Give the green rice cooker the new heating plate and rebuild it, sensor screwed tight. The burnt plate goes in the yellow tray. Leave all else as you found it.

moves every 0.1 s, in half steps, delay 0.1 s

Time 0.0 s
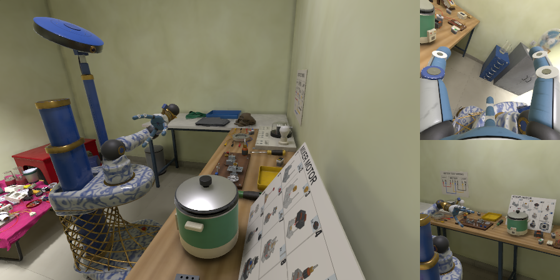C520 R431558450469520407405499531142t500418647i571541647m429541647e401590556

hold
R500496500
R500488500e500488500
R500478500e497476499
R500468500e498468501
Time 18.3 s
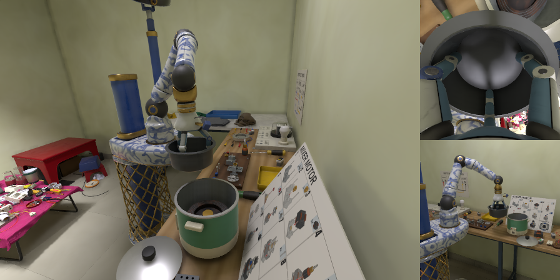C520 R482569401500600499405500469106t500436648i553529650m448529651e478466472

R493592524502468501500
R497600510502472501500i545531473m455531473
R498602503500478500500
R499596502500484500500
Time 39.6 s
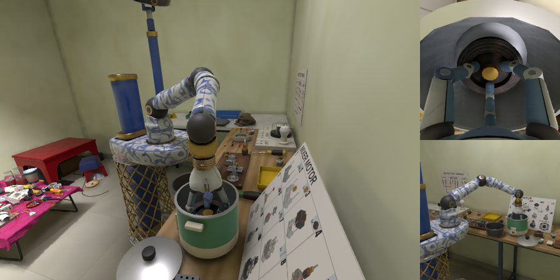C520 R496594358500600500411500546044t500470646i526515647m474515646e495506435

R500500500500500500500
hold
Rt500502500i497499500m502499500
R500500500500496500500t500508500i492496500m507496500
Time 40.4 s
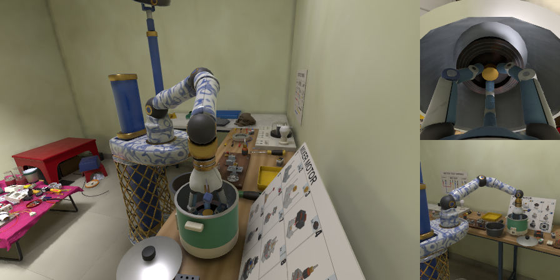C520 R496595358500600500409500541028t500479647i519511648m480511648e495506435

R500502500500458500500t500507496i488493493m512494493
R500500500500428500500t500509496i487492493m514493493
R500498500498404499500m513494494
R500498500498394499500e486482495
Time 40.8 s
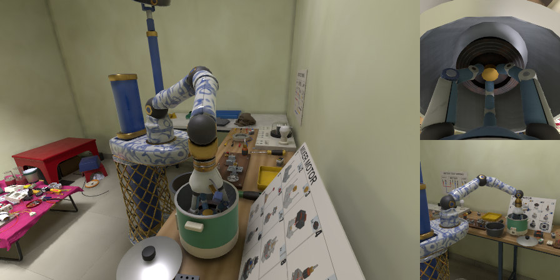C520 R496595358500600500400500501026t500479646i518511646m480510646e493503434

R500498500500392500500
R500498500500392500500i489492494m513495494
R498498499500392500500
R500498500500390500500
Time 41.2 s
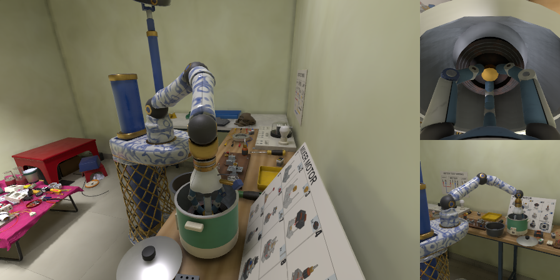C520 R496595358500600500430500428026t500479646i518511646m480510646e489500432

R500498500501392498500e479484492
R498498499501392498500
R500498500500392500500
R500498500498392499500
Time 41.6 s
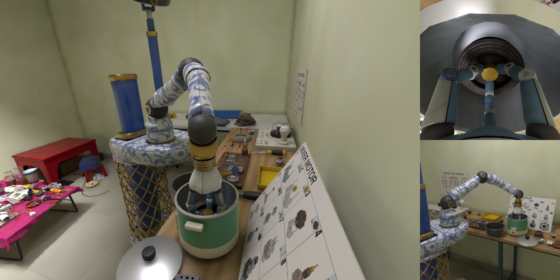C520 R496595358500600500504500400026t500478646i518510646m481510645e484496430

R500498500501392498500
R500498500500390500500e480490491
R500498500500392500500
R500498500501392498500
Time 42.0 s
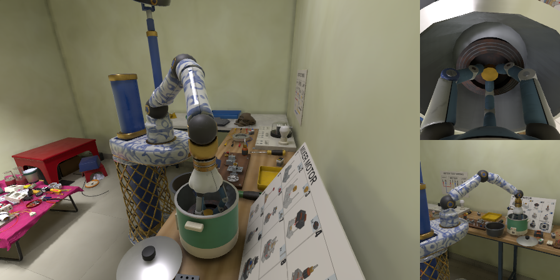C520 R496595358500600500575500434026t500478646i518510646m481510645e479494428

R500500500501390498500
R500498500498392499500
R500498500500392500500
R500498500500392500500t500509496m512496495e478496489
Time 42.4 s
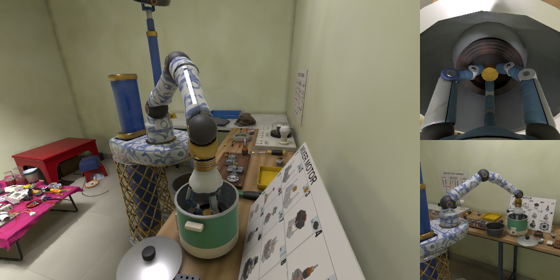C520 R496595358500600500600500510026t500478646i518510646m481510645e473492425

R500500500501392498500
R500498500501392498500
R500498500500390500500
R500498500500390500500
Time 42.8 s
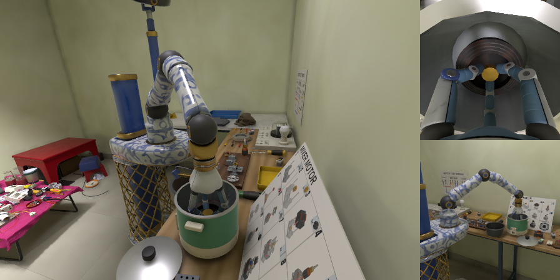C520 R496595358500600500562500579026t500479646i519510646m482511645e468491423

R500498500501400498500
R500498500501438498500
R500498500500478500500e502498501
hold
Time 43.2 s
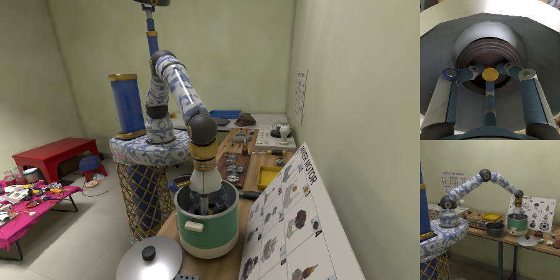C520 R496595358500600500508500600026t500479645i519510646m481511645e465491421

hold
R500498500500504500500t500506498i490495496m508496497
R500496500500510500500t500502499i497498499m503498499
R500496500500524500500t500499500i501500500m499500500
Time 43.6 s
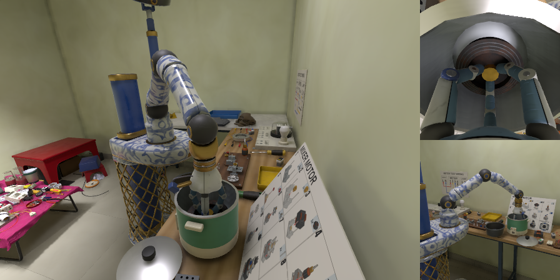C520 R496595358500600500509500600027t500479646i519511646m481511646e465491421

R500498500500544500500t500499500i501501500m499500500
R499498502500572500500t500498500i501501500m498501500
R499498502500596500500t500498500i501501500
R500498500500608500500t500494500i505503500m495503500
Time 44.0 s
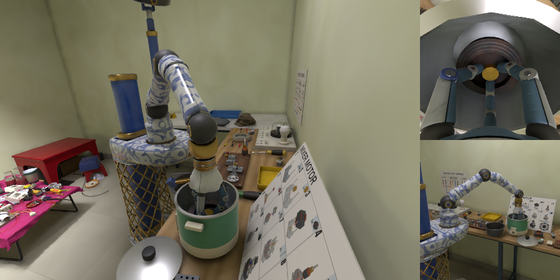C520 R496594358500600500549500587031t500477646i521511647m479512646e468491423

R500498500500610500500
R500498500500610503500t500495501i504503500
R500498500500610503500m498501501e533508516
R503500500500608500500
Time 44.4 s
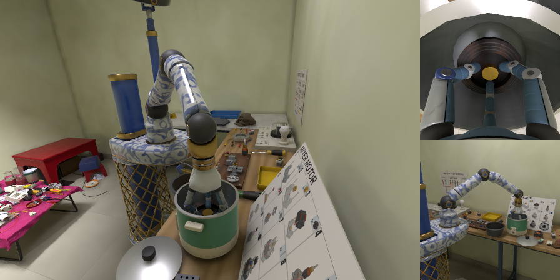C520 R496594358500600500597500523042t500471646i526514647m475515646e474492426

R500500500500608500500m499500500
R497500500500610500500m499500500
R500500500500608500500
R500500500500608500500
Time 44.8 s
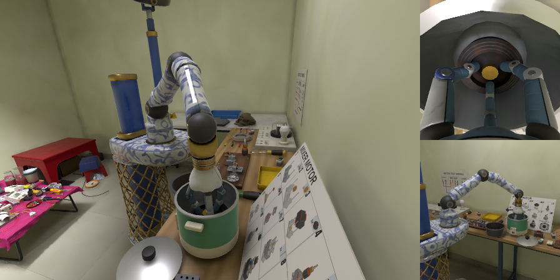C520 R496594358500600500584500445044t500470647i526515647m474515647e479493428

R500500500502610501500e530514514
R500500500502610501500
R501498498499608502500
R500500500499608502500
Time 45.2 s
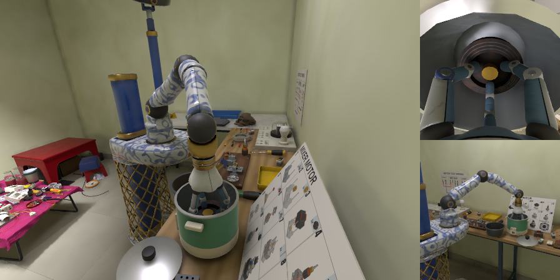C520 R496594358500600500517500401044t500470647i526515647m474515647e485496431

R499500502500608500500
R500500500500608500500
R500500500500610500500e525520510
R500500500500610500500
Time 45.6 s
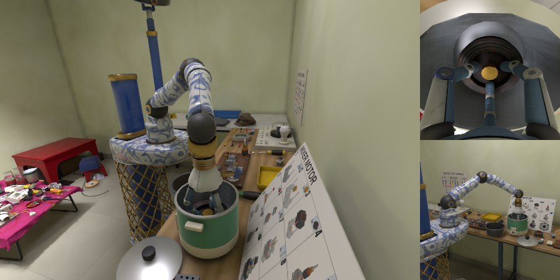C520 R496594358500600500440500420044t500470647i526515647m474515647e489499433

R500500500500608500500
R498498499502608501500
R500500500502610501500
R500500500499610502500e522522511
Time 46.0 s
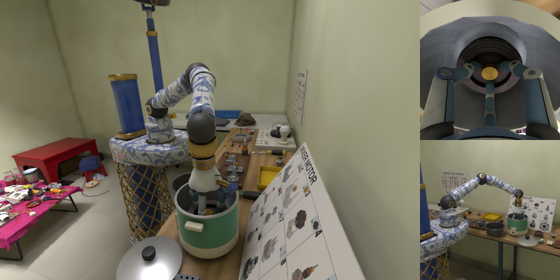C520 R496594358500600500401500489044t500470647i526515647m474515647e493503434

R499500502499602502500
R500500500500564500500
R500500500
hold
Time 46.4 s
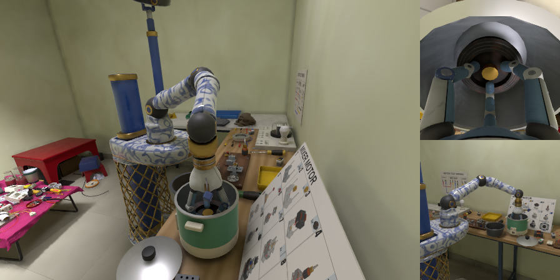C520 R496594358500600500412500547044t500470647i526515647m474515647e496506435

hold
R500502500500496500500t500503500i497498500m503499500
R500504500500492500500t500509500i492496500m507496500
R500504500500490500500t500513500i489494500m511494500
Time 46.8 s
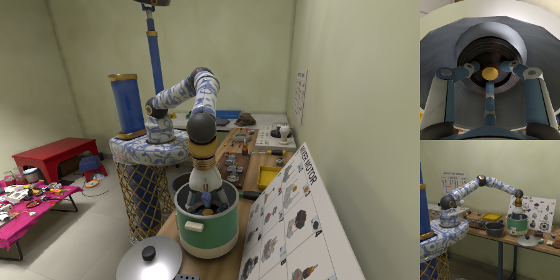C520 R496594358500600500411500545041t500472647i525514647m475514647e495506435

R500502500500488500500t500512500i489494500m511494500
R500500500500476500500t500503498i496498498m504498498
R499500502500458500500t500505496i492495495m508495495
R499500502500428500500t500509494i488492492m513493492
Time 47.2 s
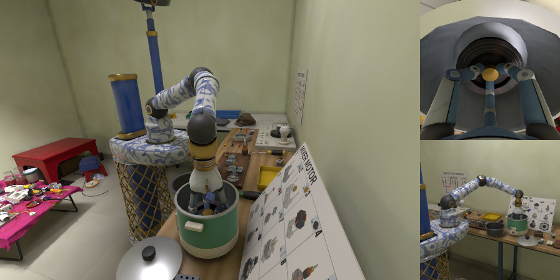C520 R496595358500600500405500531027t500479647i518511647m480511647e495505435

R500498500500404500500t500510495e488486496
R500496500500394500500
R500496500498392499500
R499496502500392497500m513494494
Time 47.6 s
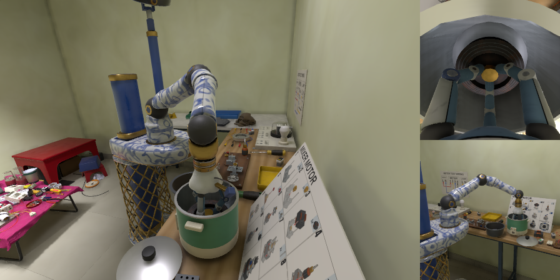C520 R496595358499600500408499462025t500480646i517510646m481510646e491501434

R499496502501392498500
R500496500500392500500e483486493
R500496500500392500500
R498496499500392500500
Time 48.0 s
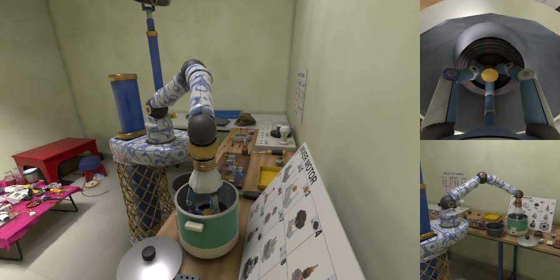C520 R496595358500600500464500407025t500480646i518510646m481510646e487498432

R498496499500392500500
R497496500500392500500
R500496500501392498500
R500496500501390498500e478490489
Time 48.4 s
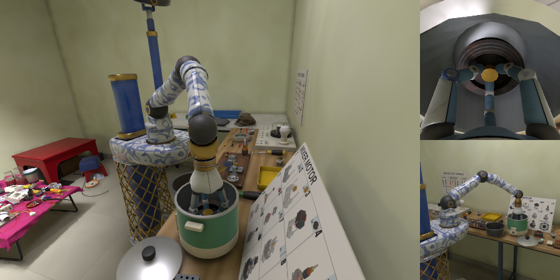C520 R496595358500600500543500410025t500479646i518510646m481510646e481495429

R498496499500392500500
R498498499500392500500
R498498499500392500500
R500496500500392500500
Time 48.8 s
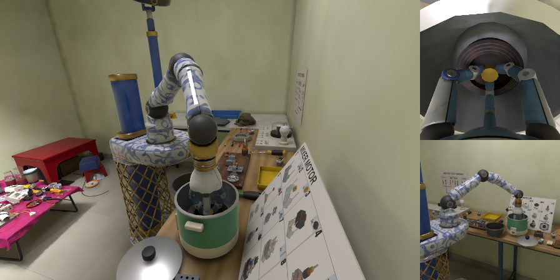C520 R496595358500600500595500470025t500479646i518510646m482510646e476493427

R500496500501392498500
R500498500501392498500
R500498500498392499500e480494491
R500498500498392499500
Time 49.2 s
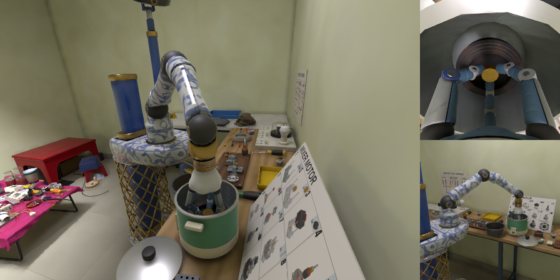C520 R496595358500600500588500548025t500480646i518510646m482511646e471491424

R500500500500392500500
R500500500500392500500
R500498500501400498500
R500496500501436498500
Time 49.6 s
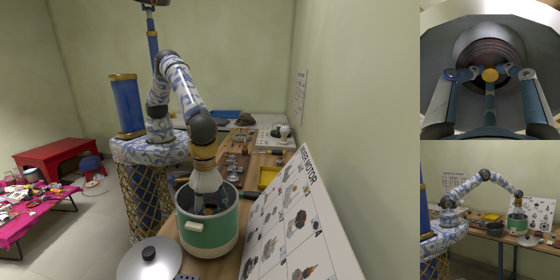C520 R496595358500600500526500596025t500480646i518510646m482511646e465491421

R500496500500478500500
R502494501
R500494500500500500500m511492494
R500496500t500507497i489496495m509493495
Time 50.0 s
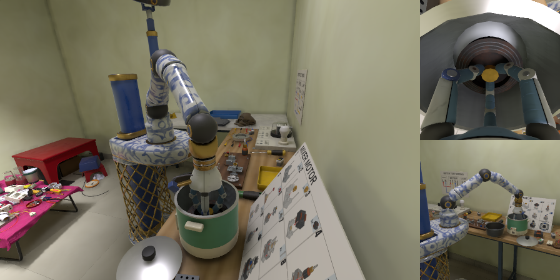C520 R496594358500600500508500600025t500480646i518510646m482511646e464490421

Ri490496496
Rm510494495
Rt500508497i491495496m511494495
R500496500
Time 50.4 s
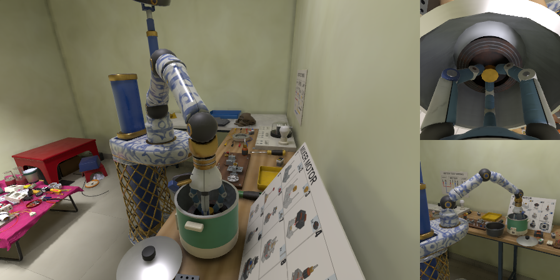C520 R496594358500600500507500600025t500480646i518510646m481510646e464490421

R500486500i490494495m512494494
R499470502m512493494
R499446502t500509497i489494495
R498428503
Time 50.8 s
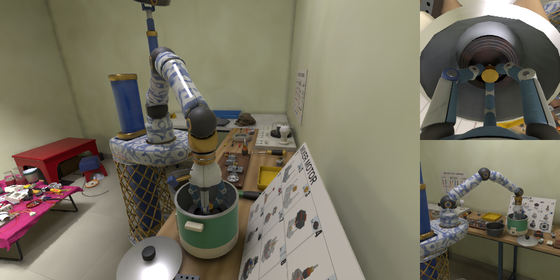C520 R496587358500600500508500600025t500480646i518509646m481510646e463487423

R494424518t500509496i488495495
R490430535
R482448556e487444552
R476470576502498501500
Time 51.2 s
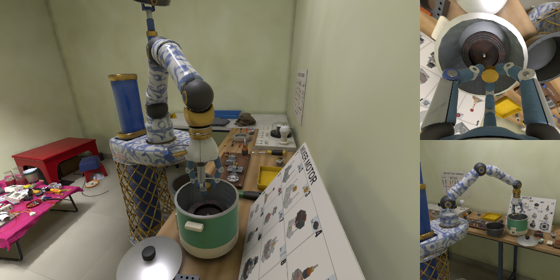C520 R494573365500600500508500600025t500480646i518510646m481510646e460477432

R472488591
R471500597502498501500
R469516598
R472532595502496501500
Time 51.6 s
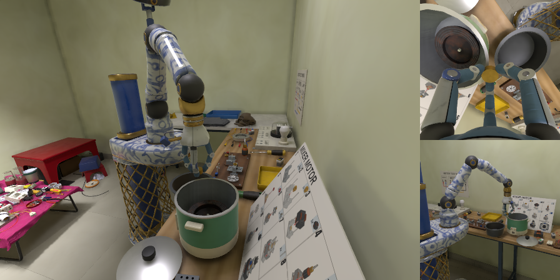C520 R487573386500600500506500600025t500480646i518510646m481510646e455465446

R475552583
R479570571
R483584554
R487592540500498500500
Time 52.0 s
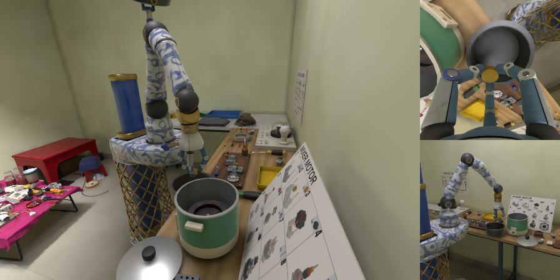C520 R483587401500600500505500600025t500480646i518510646m481510646e455464448

R491594523
R495590514
R498578506
R499562502
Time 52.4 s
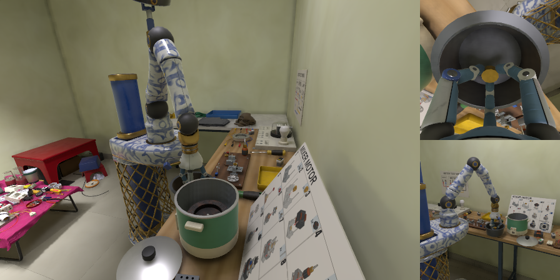C520 R481607405500600500504500600025t500480646i518510646m481510646e461472438

R500542500
R500526500i488496495m512492493
R500512500
hold
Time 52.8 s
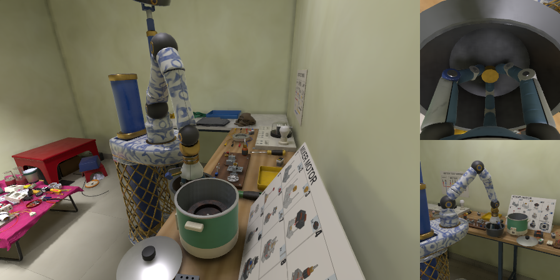C520 R481613405500600500504500600025t500480645i517510646m481511645e463476434

hold
R500502500t500504499i494498498m506496498
Rt500499500i500499500m501500500
R500500500i501500500m499500500
Rt500498500i501501500m499501500
Rt500498500i502501500m498501500
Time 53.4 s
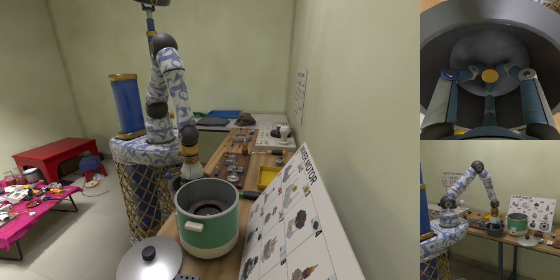C520 R481613405500600500504500600028t500479646i519510646m480511646e463476434

R500496500t500497500i503502500m498501500
R500472500t500489501i510506501m491505501
R500440500t500484501i514508501m487508501
R499412502t500482501i516510501m484510501e471450558
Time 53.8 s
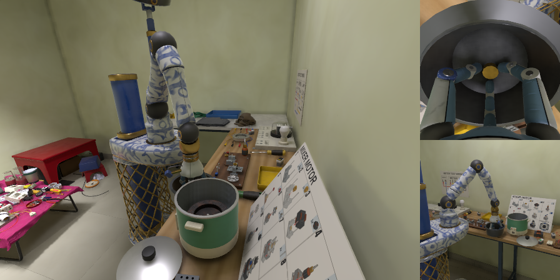C520 R481609405500600500504500600041t500472646i524514646m475514646e462475435

R500396500500502500500t500482500i516510500m483510500e467446567
R501392498502504501500t500482500i516510500m483510500e464452568
R502396494503506500500t500482500i516509500m483510500e467462560
R506410485503510500500t500482500i516509500m484509500
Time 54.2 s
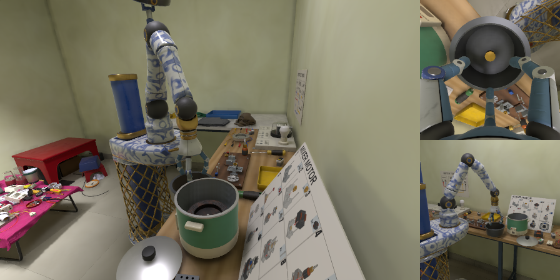C520 R481584404500600500507500600092t500446647i546527647m452527647e453462452

R510426468502512501500t500482500i516509500m484509500
R519450442502512501500m490506500
R527468416500512500500i507504499
R531486402500512500500
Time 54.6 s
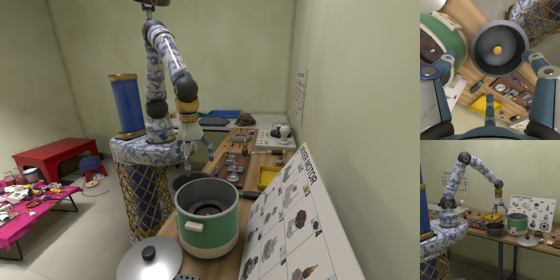C520 R485572393500600500516500599127t500428647i561536647m438536647e453462451

R531496394500512500500
R532500393498512499500
R531502397498510499500
R526502411498510499500
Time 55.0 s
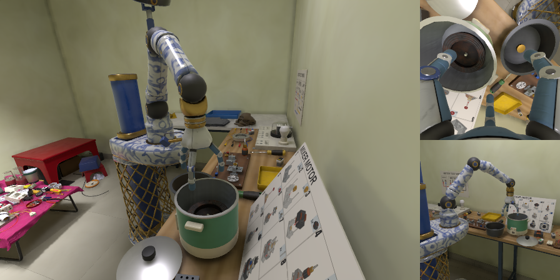C520 R492572370500600501524499597128t500428647i563536646m438536647e460474436

R522506427497508500500
R515510452497504500500
R511514471498502499500
R505510486498502499500
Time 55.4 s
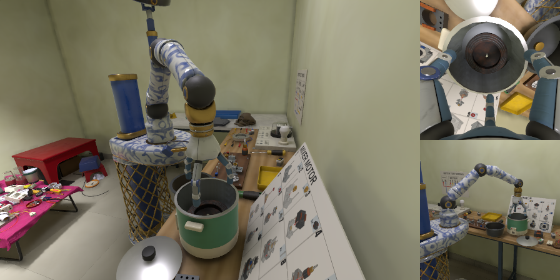C520 R496574359500600501528499596128t500428647i563536646m438536647e463483428

hold
hold
hold
hold
hold
